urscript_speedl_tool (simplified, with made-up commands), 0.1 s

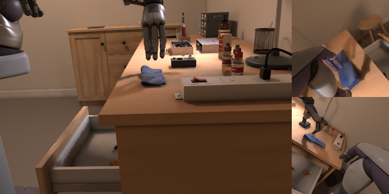R -298 -4 584, 14 99 -1, 98 -14 -12, 106, tips 16 -12 136, 28 115 137, 6 116 138, -18 116 134. L 9 127 798, -1 100 0, -3 0 100, 60, tips 17 -14 137, 26 -89 138, 5 -92 138, -15 -91 134. Camera 942, -2 32 95, 100 5 0

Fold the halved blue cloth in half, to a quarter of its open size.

right: speedl(in_tool([0.000, 0.000, 0.000, 0.00, 0.00, 0.00]), a=5)
right: rq_move(0)
right: set_thumb([0.000, 0.000, 0.000])
right: set_index([0.000, 0.000, 0.000])
right: set_middle([0.000, 0.000, 0.000])
right: set_ring([0.000, 0.000, 0.000])
left: speedl(in_tool([-0.015, -0.027, -0.001, 0.00, 0.00, -0.22]), a=5)
left: rq_move(107)
left: set_thumb([0.000, 0.000, 0.000])
left: set_index([0.000, 0.000, 0.000])
left: set_middle([0.000, 0.000, 0.000])
left: set_ring([0.000, 0.000, 0.000])
